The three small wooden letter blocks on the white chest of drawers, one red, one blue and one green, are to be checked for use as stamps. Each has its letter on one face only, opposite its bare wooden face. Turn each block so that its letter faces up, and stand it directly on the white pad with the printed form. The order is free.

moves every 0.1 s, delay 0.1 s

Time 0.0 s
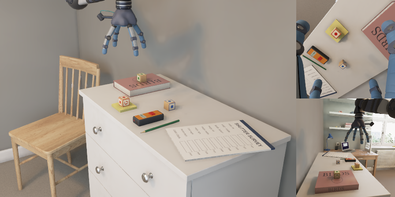C522 R479582577500600500585500553150t500414647i586500647m500586647r414500647e429540617

hold
Ri503500499r497500499
Ri511500495r489500495
Ri517500491r483500491
Ri521500487r479500487
Ri517500489r483500489
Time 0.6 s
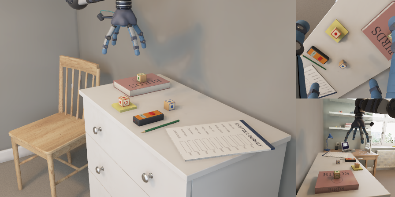C522 R479582577500600500585500553150t500414647i598500641m500586647r402500641e429540617

Ri511500492r489500492
Ri507500494r493500494
hold
hold
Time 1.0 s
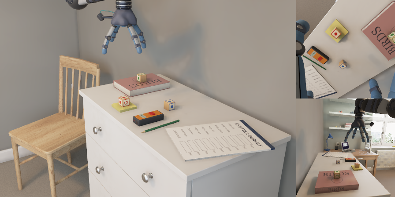C522 R479582577500600500585500553150t500414647i612500631m500586647r388500631e429540617

R500498500
R500493500e500493500
R500488500i501500500r499500500e500488500
R500490500e500489500
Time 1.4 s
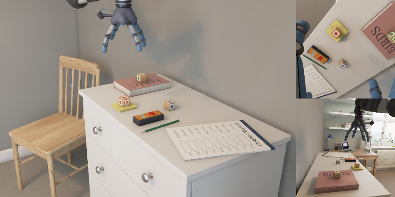C522 R479580577500600500585500553150t500414647i614500629m500586647r386500629e429539617

R500497500
hold
hold
hold
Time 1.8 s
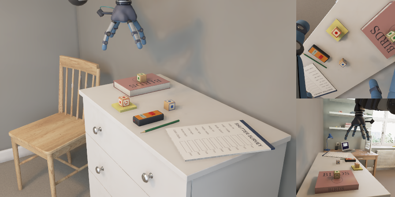C522 R479578577500600500585500553150t500414647i615500629m500586647r385500629e429536617

hold
R497509503500498500500t500503500m500498500
R494519507500496500500t500507500m500494500
R490529512500493500500t500509500m500491500
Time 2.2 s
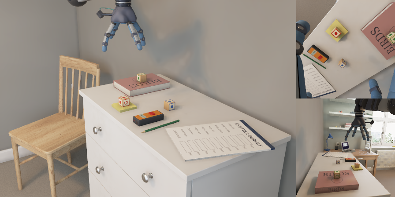C522 R478581578500600500584500555150t500416647i615500629m500584647r385500629e428537618

R489534513500492500500t500510500m500490500
R485539517500491500500t500509500m500490500
R483541520500490500500t500507500m500489500
R478539525500490500500t500505500m500489500
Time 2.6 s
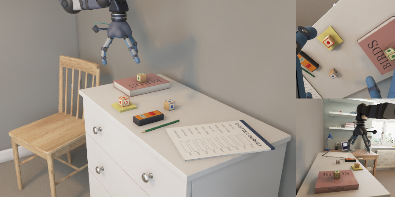C522 R472597585500600500576500565127t500428647i615500629m500572647r385500629e422545624

R475533528500490500500t500505500m500489500
R472526533500490500500t500506500m500489500
R470519535500491500500t500507500m500489500
R468516537500492500500t500508500m500489500
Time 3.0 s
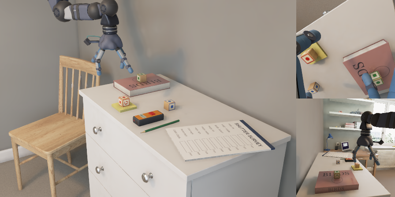C522 R461610598500600500565500576107t500435647i615500629m500558647r385500629e409555635

R468515536500493500500t500508500m500489500
R471513533500493500500t500508500m500489500
R476511528500494500500t500508500m500488500
R481509523501496500500t500507500m500488500
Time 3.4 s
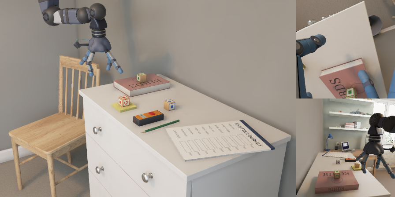C522 R448616613500600499556500583084t500445647i615500629m500546647r385500629e393562648

R486507517501497500500t500508500m500488500
R493504509500498500500t500509500m500494500
Rt500511500m500495500
Rt500511500
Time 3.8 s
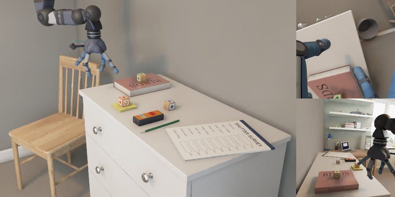C522 R443619620500600500553500585062t500456647i615500629m500534647r385500629e385563653

Rt500505499m500498499
Rt500507498i499500501m500490497r501500501
Rt500503500i499500500m500500499r501500500 B502499502
Rt500501500m500499500 B506496507
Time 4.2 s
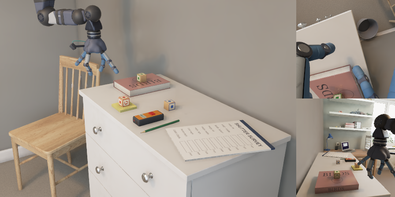C522 R443619619500600500553500585047t500465646i615500629m500528646r385500629e385563653

Rt500501501i501500499m500505501r499500499 B512492513
Rt500502500i504500496m500503501r496500496 B518489520
Ri504500496r496500496 B524485526
Rt500501500 B529482532
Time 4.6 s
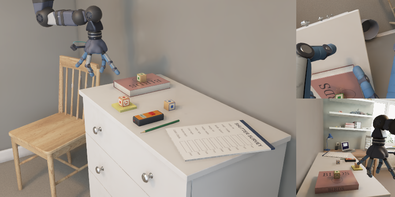C522 R445619615500600500549500587048t500467646i612500631m500532646r388500631e386563648

R499500499i502500498r498500498 B534479537
B538477543
Ri502500498r498500498 B543475548
B547473552
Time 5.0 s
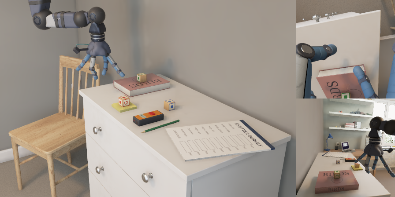C522 R451619604500600500536500593048t500468646i611500632m500532647r389500632e388563626

B551470555
B554468559
Ri503500498r497500498 B557467562
B559467564
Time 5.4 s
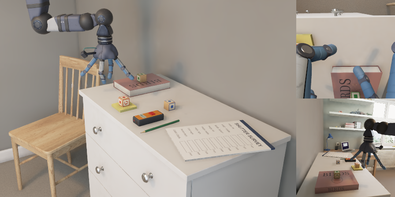C522 R461619590500600500519500598048t500468646i610500633m500532647r390500633e395563600

Ri504500496r496500496 B560466566
Ri503500497r497500497 B561465567
B562465567
B562465567
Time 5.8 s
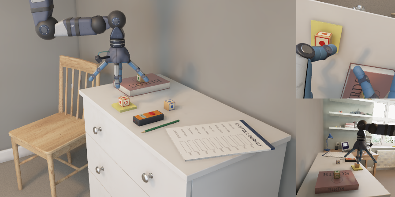C522 R474619578500600500501500600048t500468646i614500630m500532647r387500630e405563580

B561465567
B560466566
B558467564
B556468561
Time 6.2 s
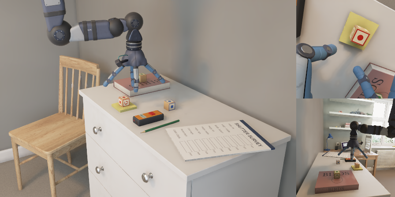C522 R492619567500600500478500598048t500468646i614500629m500532647r386500629e428563551

B553469558
B549471554
B545473550
B542475545
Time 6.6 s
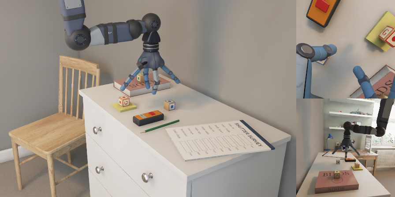C522 R506619562500600500464500593048t500468646i614500629m500532647r386500629e442563538

B537478541
B532481536
B527483530
B521486524
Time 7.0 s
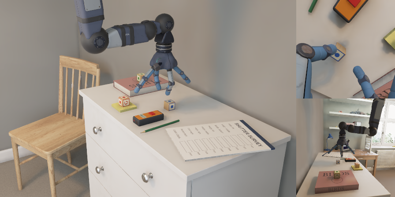C522 R517619560500600500453500588048t500468646i614500629m500532647r386500629e458563528

B515490517
B510494511
B505497505
hold
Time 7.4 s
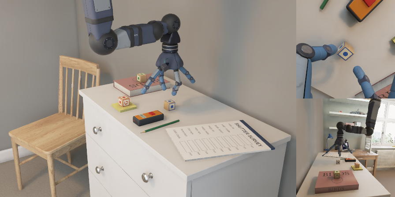C522 R522618560500600500448500586048t500468646i614500629m500532647r386500629e466563524

hold
hold
hold
R499510504500499500500
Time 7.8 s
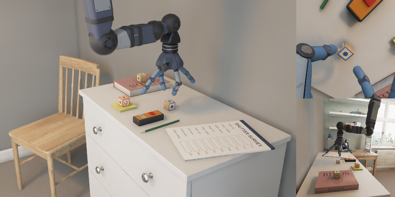C522 R522619560500600500448500586048t500468646i614500629m500532647r386500629e466563524

R498520507t500501500m500499500
R498523507500499500500t500503499i500500501m500495499
R499523505t500501500i501500500m500499500
R500520503t500503499i499500501m500496499
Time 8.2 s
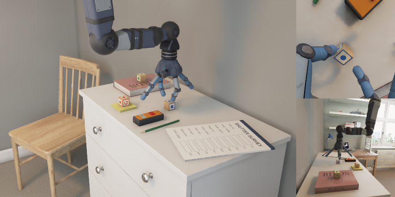C522 R521627562500600500447500585044t500470646i615500629m500530646r386500629e466563524

R500516501t500500501i499500500m500501501
R500510500i500500499
Ri501500499
Rm500501500
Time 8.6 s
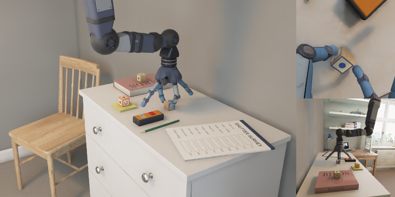C522 R521633562500600500447500585044t500470647i614500629m500530647r386500629e466563524

R500499500500499500500
hold
Rt500503500m500497500
Rt500506500m500494500
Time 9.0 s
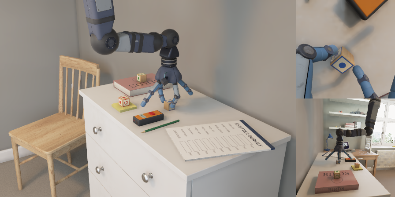C522 R521633562500600500446500584044t500470647i615500629m500530647r386500629e466563524

R500500501t500506500
Rt500506500m500494500
Rt500506500m500494500
Rt500504500m500494500
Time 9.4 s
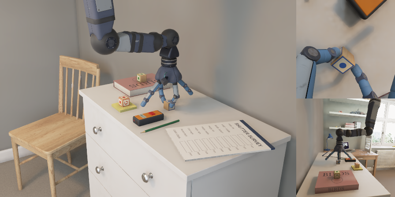C522 R521633563500600500446500584032t500477647i615500629m500525647r386500629e467563525

Rt500503498i499500501m500495498r501500501
Rt500504498i495500504m500494497r505500504
R500500500i494500505r506500505
R500494500t500504498i494500505r506500505
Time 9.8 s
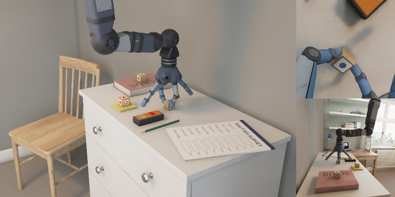C522 R521633563500600500446500584030t500477647i612500631m500524647r388500631e467563525

R500488500i495500504r505500504
R500484500i494500504r505500504
R500483500
R500489500
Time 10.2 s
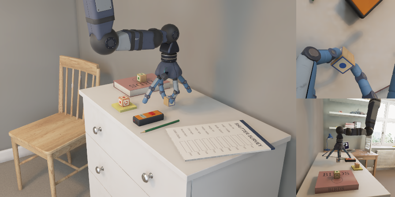C522 R521626563500600500446500584030t500477647i604500637m500524647r395500637e466563524

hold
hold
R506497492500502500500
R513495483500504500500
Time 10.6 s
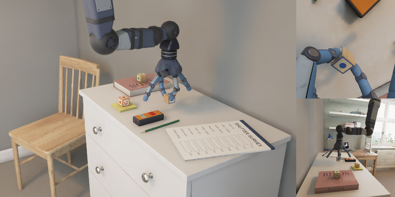C522 R522625561500600500447500585030t500477647i603500637m500524647r396500638e466563524

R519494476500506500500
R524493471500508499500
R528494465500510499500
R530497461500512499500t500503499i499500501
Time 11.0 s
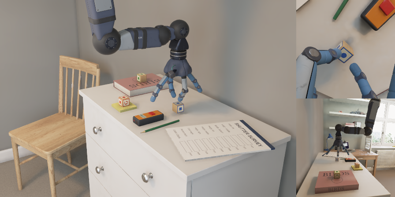C522 R530622551501600501456500590024t500480646i603500637m500520646r396500638e468563524

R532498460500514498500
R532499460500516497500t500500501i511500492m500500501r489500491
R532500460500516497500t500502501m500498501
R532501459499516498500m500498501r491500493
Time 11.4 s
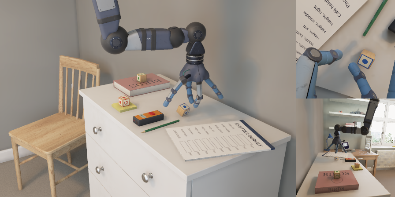C522 R544622533503600501477499597021t500481646i608500634m500519646r391500634e475562523

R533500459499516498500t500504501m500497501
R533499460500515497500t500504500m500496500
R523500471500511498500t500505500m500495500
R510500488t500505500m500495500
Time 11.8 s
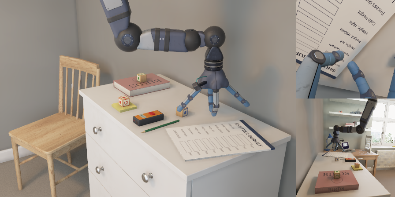C522 R558622516507600500500500600013t500486647i614500630m500515647r385500629e486560520

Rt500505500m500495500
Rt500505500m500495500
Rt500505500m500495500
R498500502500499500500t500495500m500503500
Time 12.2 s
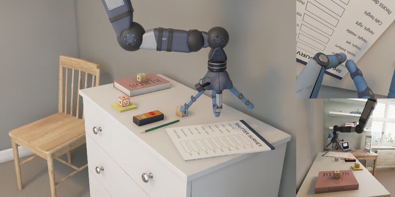C522 R559622514507600500501500600000t500493647i614500630m500509647r385500629e488559519

R494500507500495501500t500490500m500508500
R490500513499491501500t500487500m500512500
R486499518499488501500t500488500m500513500
R482500522500486501500t500488500m500513500
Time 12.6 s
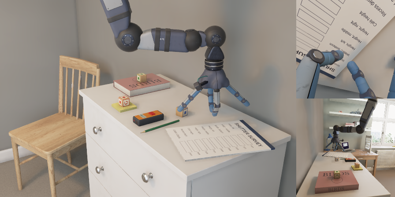C522 R555621519505600499489501599023t500480647i614500630m500519647r385500629e485560520

R480500525500484501500t500489500m500513500
R479499525500483502500t500491500m500510500
R479499526500482502500t500495500
R479499526500482502500
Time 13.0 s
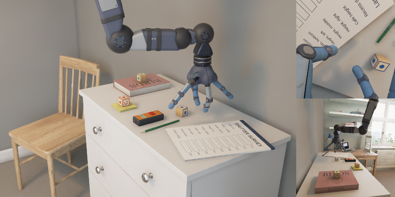C522 R547621529504600500467501595046t500469647i614500630m500531646r385500629e479561522

R479500526500483502500
R481500524500484502500
R483499521500486502500
R486499517500488501500
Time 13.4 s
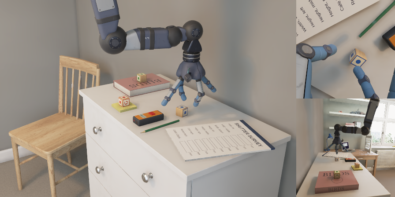C522 R538621540501600500444500583048t500468647i614500630m500532646r385500629e474562523

R489500514500491501500
R493500509500494501500
R497500504
hold
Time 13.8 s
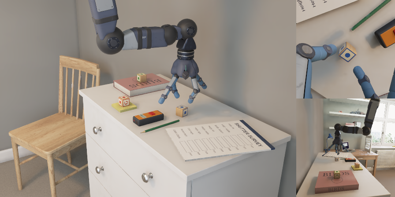C522 R534621545500600500435500576048t500468647i614500630m500532646r385500629e471563524

hold
R497508503500497500500
R494516506500494500500t500502500m500499500
R494520505500495500500t500503499m500496499r501500501
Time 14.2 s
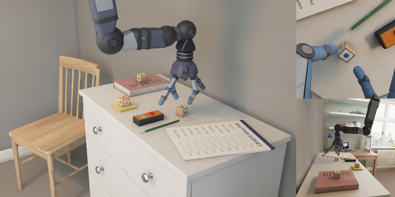C522 R533624547500600500431500573048t500468647i614500630m500532646r385500629e470563524

R497519503500496500500t500504499i497500502m500495499r503500503
R499517502t500501500i500500499m500499500r501500500
R500514501t500499501i501500499r499500499
R500508500r498500498
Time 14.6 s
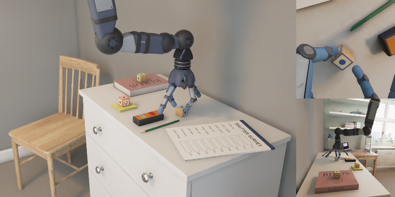C522 R532631548499600500429500570042t500471646i612500631m500529646r388500631e470563524

hold
hold
R500500500t500502500m500499501
Rt500506500m500496501
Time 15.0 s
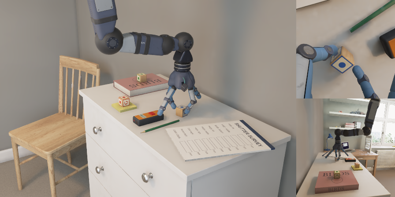C522 R532633548500600500429500570044t500470647i615500629m500530646r385500629e470563524

Rm500495500
Rt500506500m500494500
Rt500506500m500494500
Rt500506500m500494500
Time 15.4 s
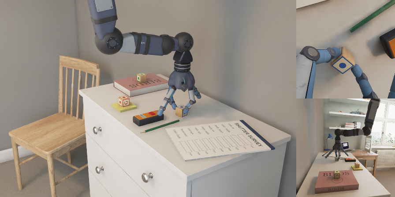C522 R532633547500600500429500570032t500477647i615500629m500525647r385500629e470563524

Rt500502499m500497499
R500501500t500503498i496500503m500494497r504500503
R500500500i494500505r506500505
R500494500t500506498i494500505m500492497r506500505
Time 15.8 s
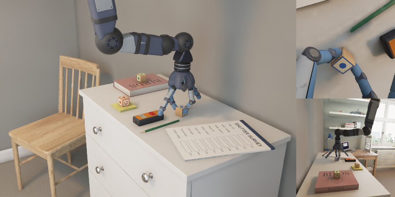C522 R532633548500600500429500570030t500477647i612500631m500524647r388500631e470563524

R500488500i495500504m500493498r505500504
R500484500i494500504r506500504
R500483500
R500489500
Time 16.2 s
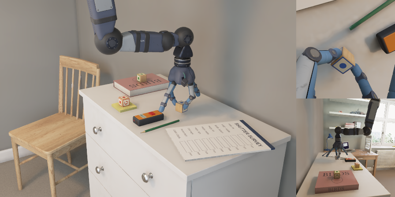C522 R532627547500600500429500570030t500478647i606500636m500524647r394500636e470563524

R500496500
hold
Ri499500501m500492497r501500501
R501500499500501500500
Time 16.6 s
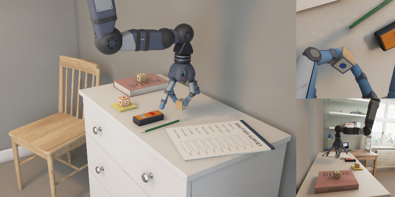C522 R532625547500600500429500570030t500478647i604500637m500524647r396500637e470563524

R506497492500503500500
R513495483500506499500
R519494476500510499500
R522494472500514499500
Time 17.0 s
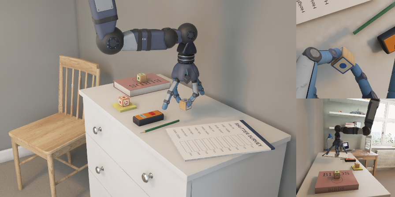C522 R536624542500600500434500575030t500478647i603500638m500524647r397500638e471563524

R525495470500516499500
R524497470500517499500
R524498472500518498500
R522499473500518498500
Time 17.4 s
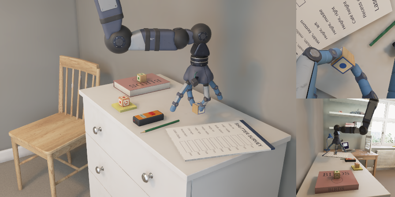C522 R548622528502600500458501591030t500478647i603500638m500524647r397500638e480561522

R522499473500518498500
R523500472500518497500
R522500473500518498500
R522500473500518498500
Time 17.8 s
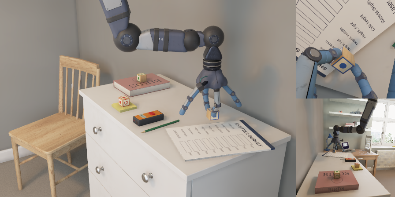C522 R556622517505600500481501598030t500478647i603500638m500524647r397500638e485560520

R523499473500518497500
R522500472500518497500
R521502472500516496500
R520503473500514494500
